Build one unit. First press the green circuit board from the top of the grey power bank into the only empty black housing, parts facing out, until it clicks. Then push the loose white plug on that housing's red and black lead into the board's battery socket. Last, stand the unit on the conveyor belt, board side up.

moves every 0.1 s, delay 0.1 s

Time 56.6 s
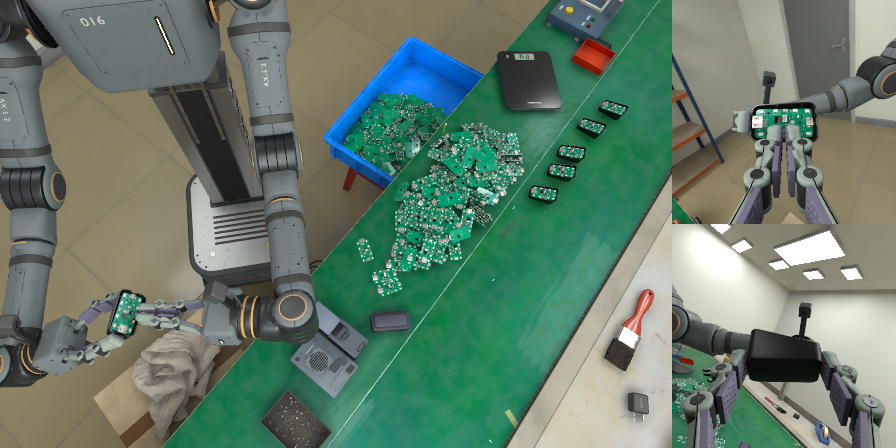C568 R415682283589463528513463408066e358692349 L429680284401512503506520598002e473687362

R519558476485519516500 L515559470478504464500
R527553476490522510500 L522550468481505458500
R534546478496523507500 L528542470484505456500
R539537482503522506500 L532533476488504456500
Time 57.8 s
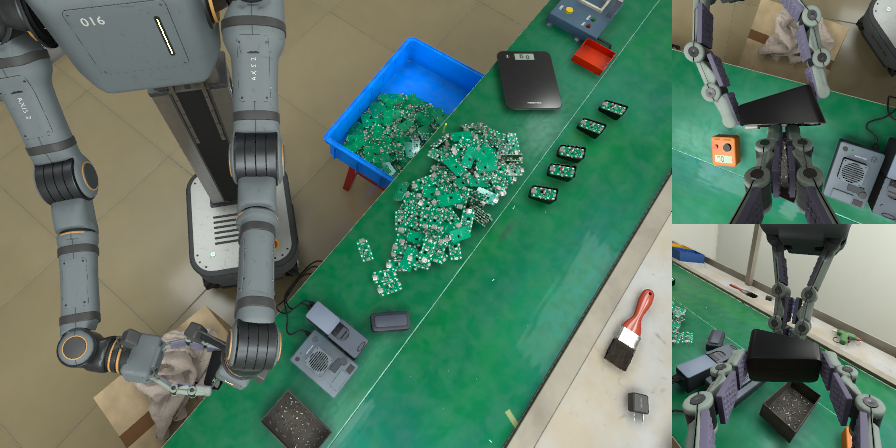C568 R444720268598517486490475404066e370697355 L455719266470595490538521590002e467673353

R512512495506503514500 L510517496497498492500
R506506498504502508500
R503502500502501504500 L502503501499499498500
hold
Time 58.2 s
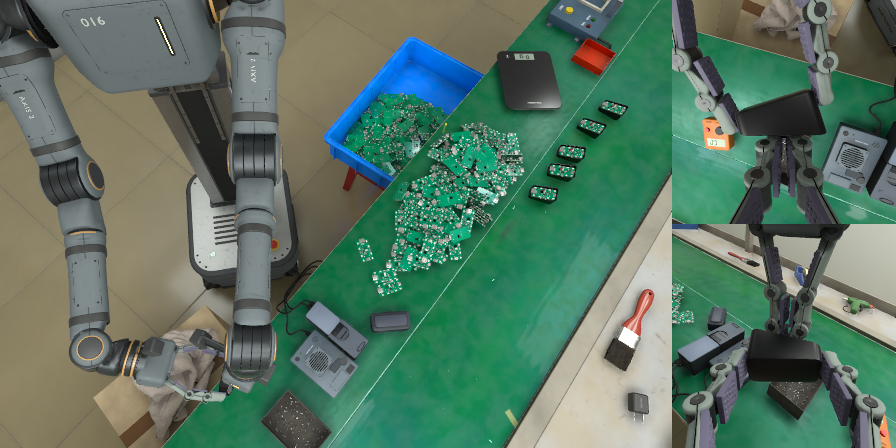C568 R448725266593533485491481402066e375694354 L458725264479597487537520591002e466674354

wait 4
L499499502
hold
hold
L499499502
hold
hold
L499499502500500500510
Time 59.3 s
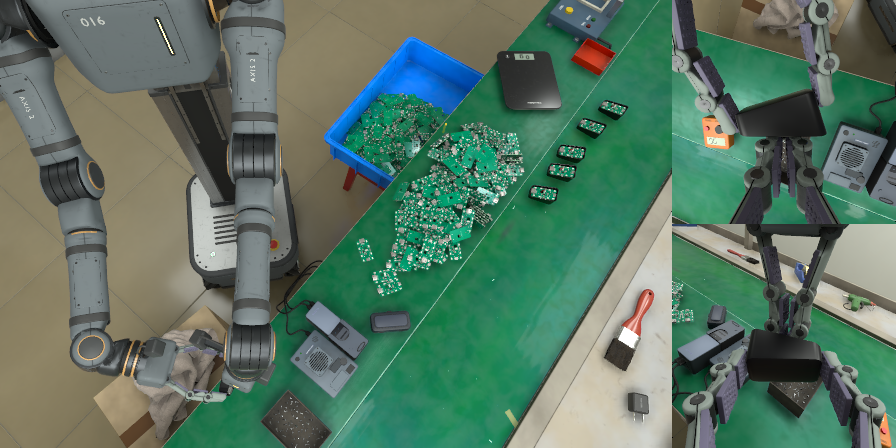C568 R448725266593534485491481402066e375694353 L458725264479597486537521591002e465675354

L499499502500500500507
hold
hold
hold
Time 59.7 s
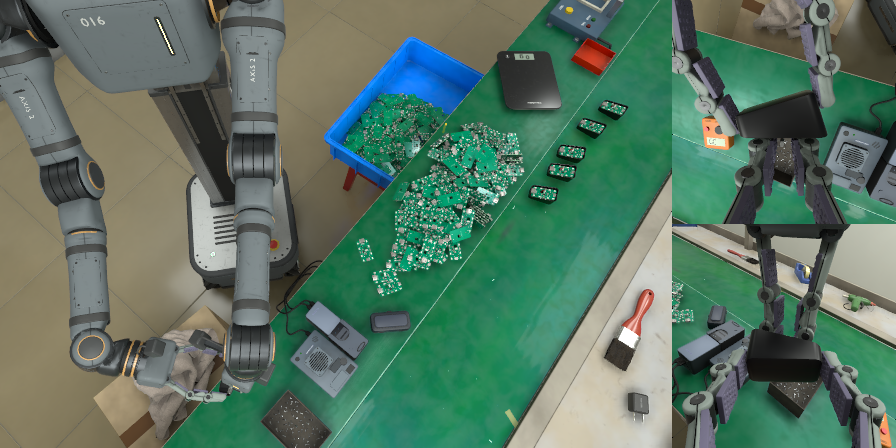C568 R448725266593533485491481402066e375694353 L458725264479597487537520591013e465674354

hold
hold
hold
L501498502
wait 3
R496495503498499497500 L498494503501500501505
R493491505496499493500 L496490504501501503500
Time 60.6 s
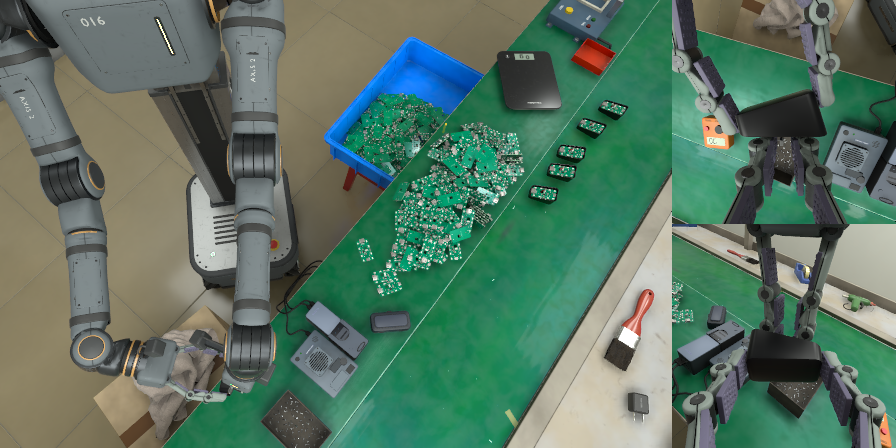C568 R448725266593533485491481402066e375694354 L458725264479597487537520591013e466674354

R488486507494498488500 L492482507502502506500
R483482509492497483500 L488476508502503509500
R477477510488496479500 L483469508503505514500
R471474508485496477500 L478465506503507519500
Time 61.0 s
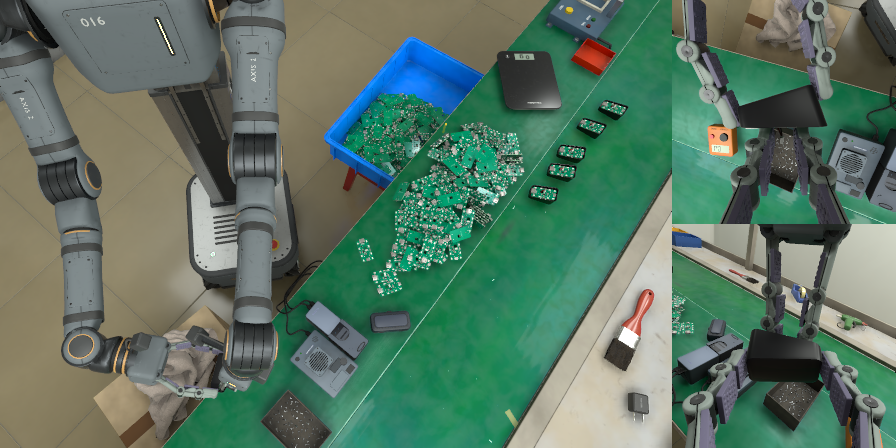C568 R444721268597519485490476404066e372696355 L455719266472595489537521590018e466674353

R464472508482494477500 L473463507503509526500
R459472508480492479500 L468463508502509532500
R456471510481489484500 L466465514503506537500
R457471513485485489500 L467468518504502540500
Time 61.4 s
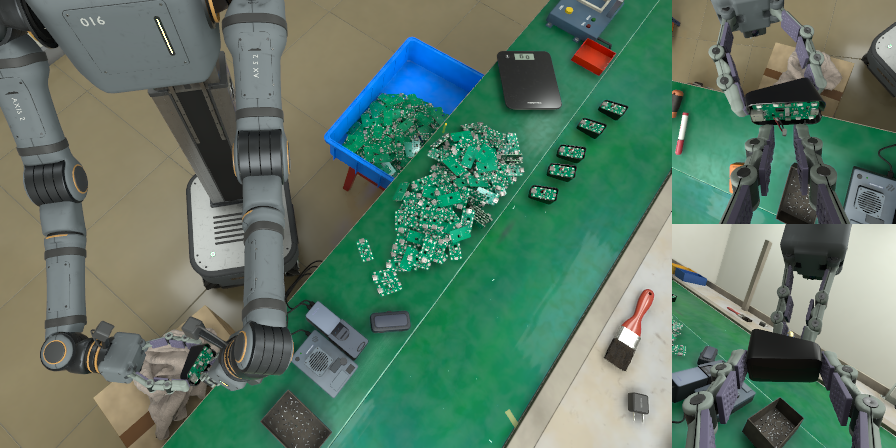C568 R433712270599493491489460409066e365697354 L446708267445584496538530588018e469668351

R462471514490483494500 L471472522506500538500
R469472515494483496500 L476475522507498534500
R477475514498486498500 L482478520507498527500
R485480513501489499500 L488481517506498520500
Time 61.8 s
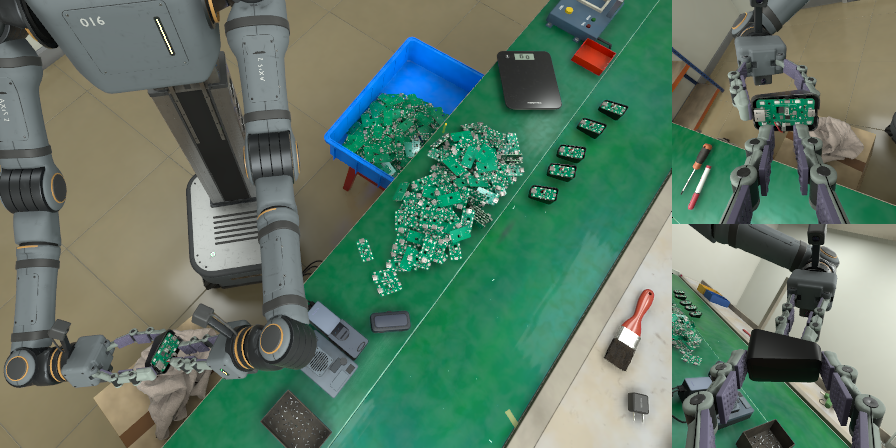C568 R421704274598485510501450413066e359691348 L437699273417555499524537590018e473673354

R491487510 L493487512504499512500
hold
R499496504 L499497504501500503500
hold
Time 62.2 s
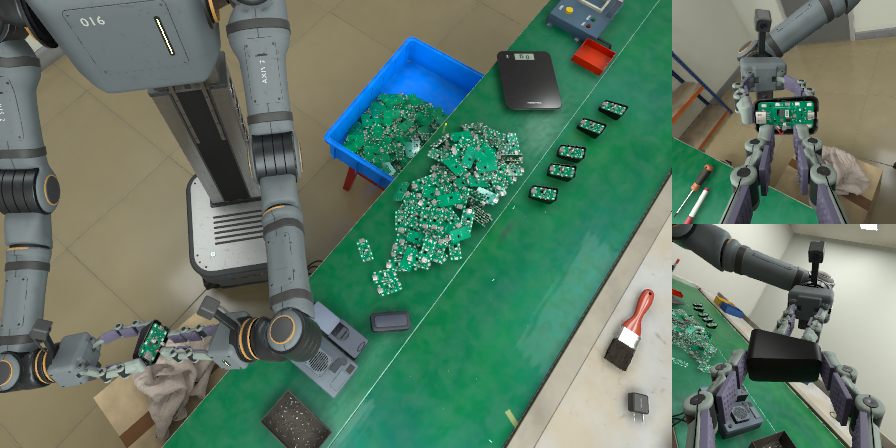C568 R417700276597484517507451413066e358689346 L434695276410544500518536592018e474678356

hold
hold
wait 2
R500498503
hold
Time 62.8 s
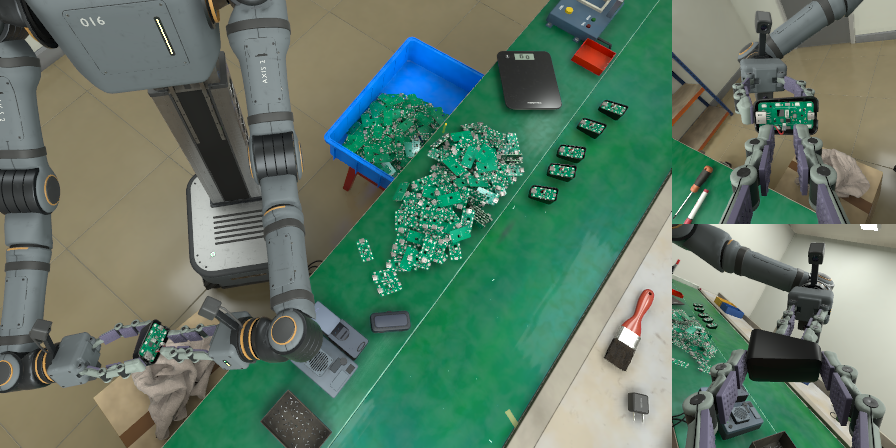C568 R417700276597484517507451413066e358689346 L435695276410543501518536592018e474678357

hold
hold
R497491506501497499500 L497493507502499505500
R494483510503494498500 L494486512505498510500
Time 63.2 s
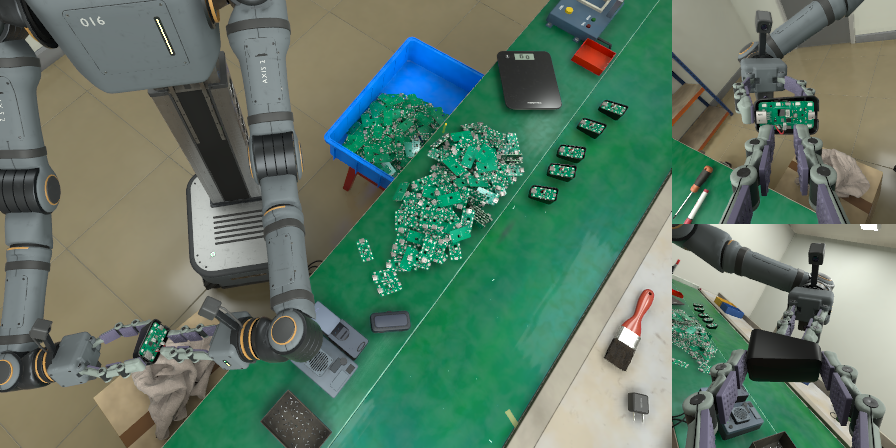C568 R417700276597484517507451413066e358690346 L435695276410543501518536592018e474678357

R490471515506491496500 L492475518509498517500
R489460519509488492500 L491464522513498522500
R490449522512487484500 L491449524517499526500
R493440523513488478500 L492439524519501528500
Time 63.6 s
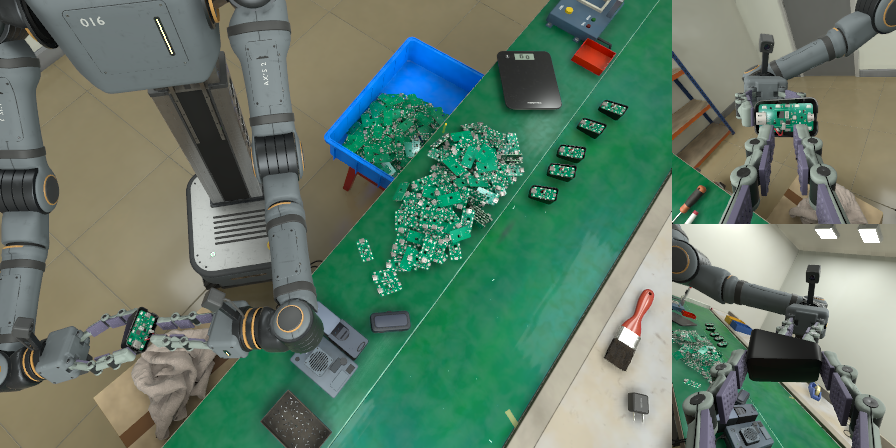C568 R414691280594478525514457411066e357690347 L432687281403525501509529595018e474683360

R495439522510492473500 L493435521515506530500
R496441519505497473500 L494439518510510530500
R498450517501501475500 L495448514505512529500
R500458515498503480500 L497458512503511526500
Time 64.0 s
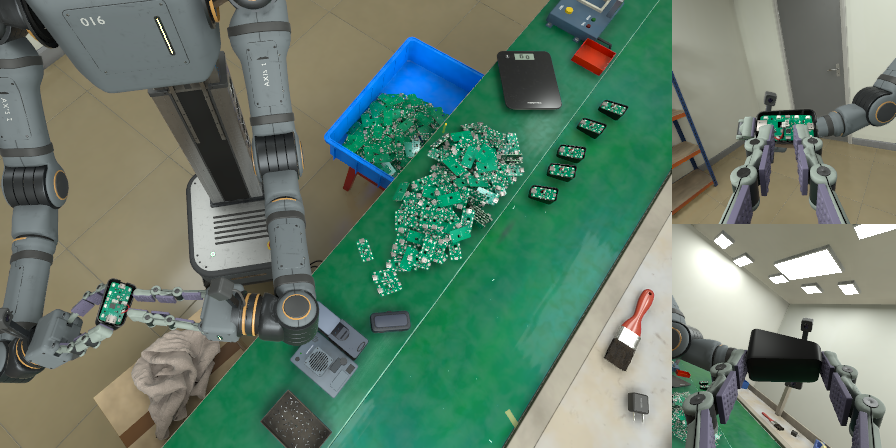C568 R413672287582451529510463408066e358694351 L429667287401492509508515598018e474686362

R501469512498503485500 L498469509502509521500
R502477509498502489500 L500478508501506515500
R501487506 L500486505500504509500
hold
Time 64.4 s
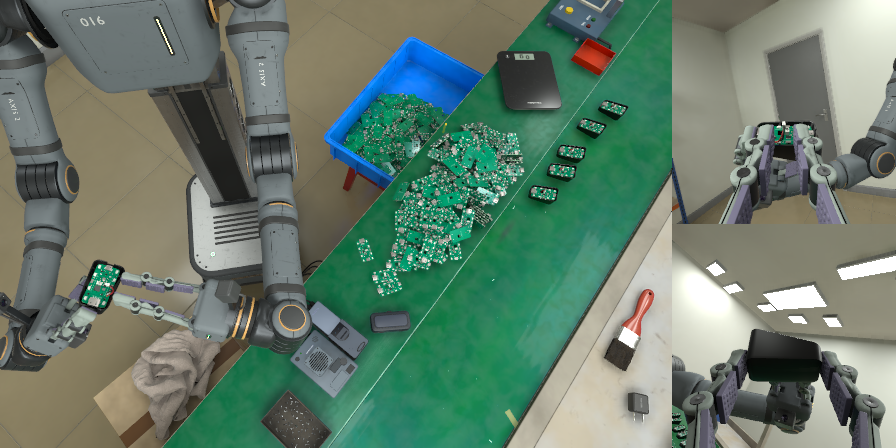C568 R413662290574438528501460408066e361698355 L429657290406470518514516598018e472684360

R500497502
L500499502500500501500
hold
hold
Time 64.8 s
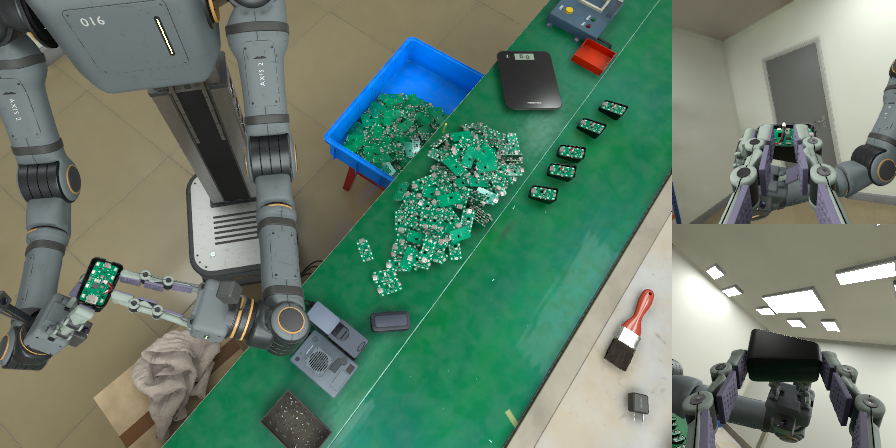C568 R413661290573437528500460408066e361698356 L429656290407468519515516598018e471684360

hold
hold
R501499501
hold
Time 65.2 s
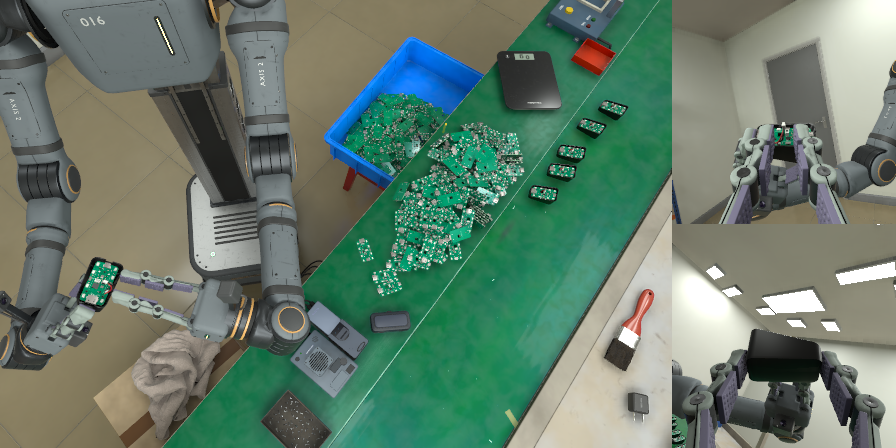C568 R413661290573437528500460408066e361698356 L429656290407467519514516598018e471684360

hold
hold
hold
hold
L498495503500500505497
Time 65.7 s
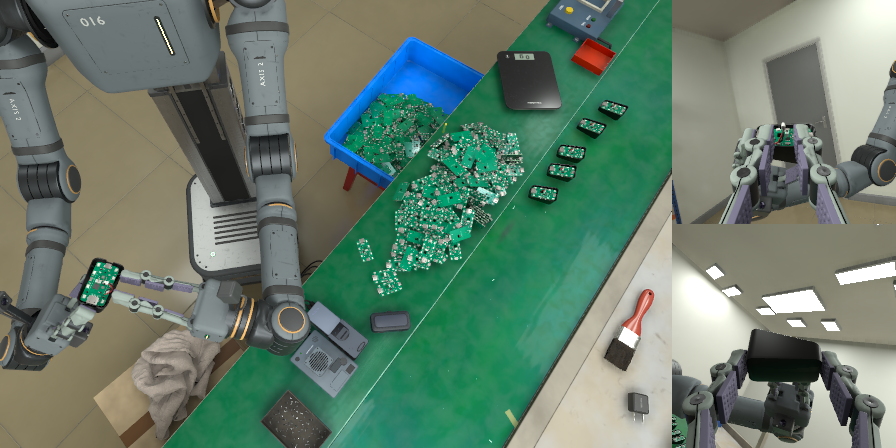C568 R413661290573437528500460408066e361698355 L429656290407468519514516598018e471684360

L496491504500499509497
L492491505500499510497
L489492505500499508500
L491495504
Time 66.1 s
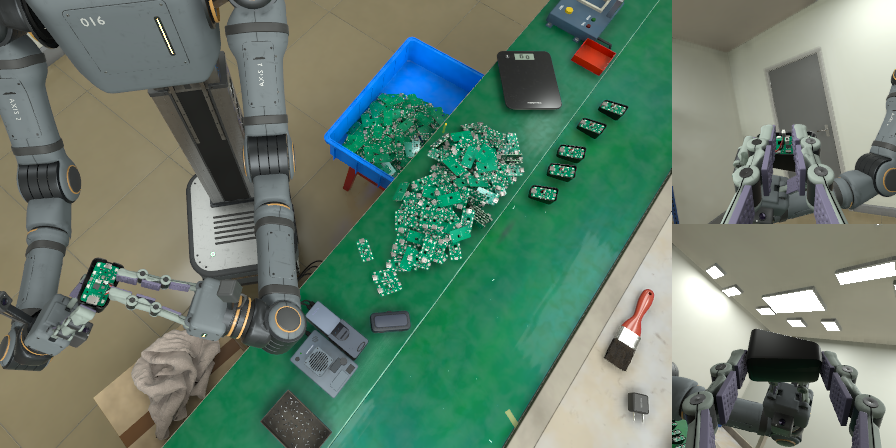C568 R414661290573437528500460408066e361698355 L428655290410461518513517598015e470685361

hold
hold
L500499502
hold
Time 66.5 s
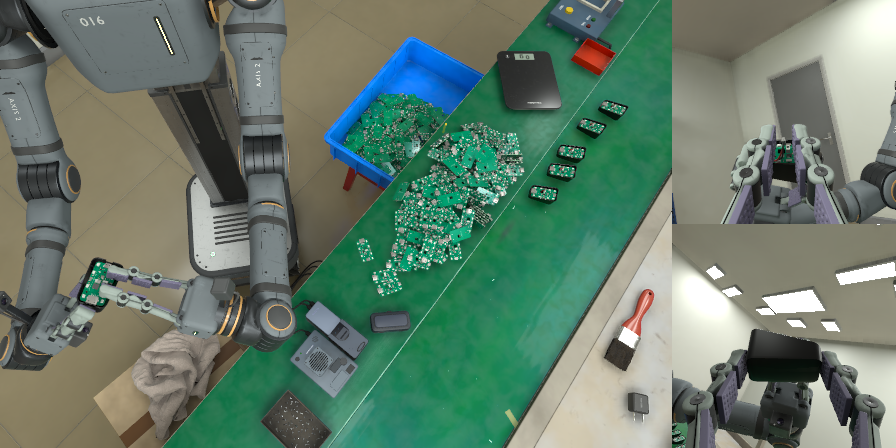C568 R413661290573437528500460408066e361698355 L425654291411458518512518598015e468687362

hold
L500499502499500500485
hold
L500500501
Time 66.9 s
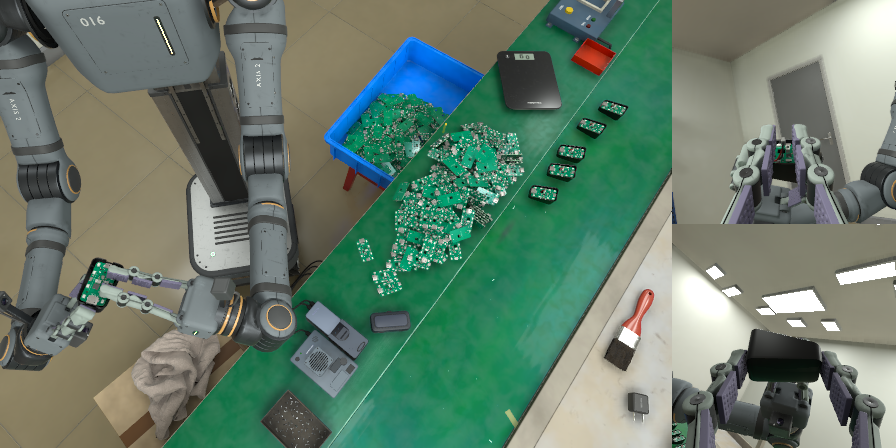C568 R413661290573437528500460408066e361698355 L425654291411458518511518598013e468687362

hold
hold
L500499502
hold
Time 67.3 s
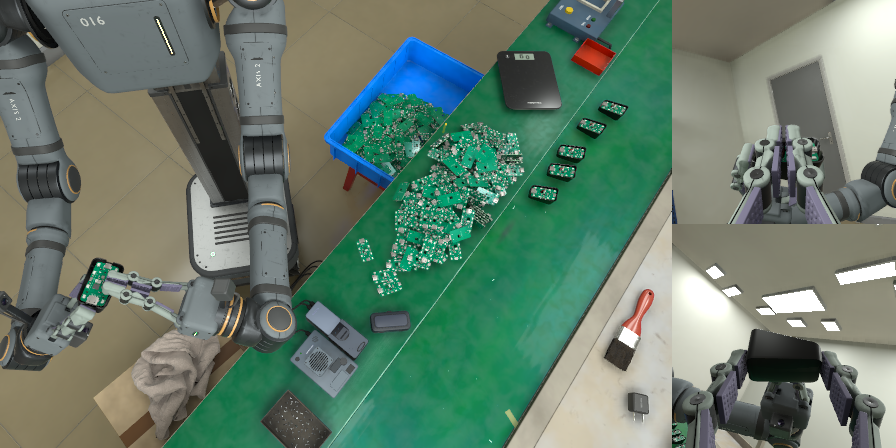C568 R413661290573437528500460408066e361698355 L425654291411458518512518598002e468686361

hold
L500499498501501500500
L501499495502502500500
L502500493502502499500
L502501493
